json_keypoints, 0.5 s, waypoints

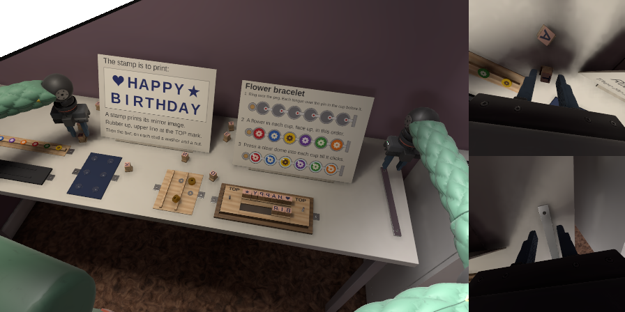R 841 -666 866, 0 0 -100, 12 -99 0, 36. L 720 439 841, 0 0 -100, 34 -94 0, 36. Camera 58 -281 1724, 62 13 -78, 24 -97 3
{"right": {"points": [840.3, -666.3, 986.2, 837.2, -638.2, 866.3, 844.0, -693.6, 866.2]}, "left": {"points": [720.2, 438.1, 961.3, 729.6, 412.5, 841.1, 710.5, 464.8, 841.4]}}

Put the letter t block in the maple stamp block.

{"right": {"points": [840.5, -666.1, 986.2, 837.4, -638.1, 866.3, 844.2, -693.4, 866.1]}, "left": {"points": [719.9, 438.1, 945.7, 729.5, 412.5, 825.6, 710.3, 464.9, 825.8]}}
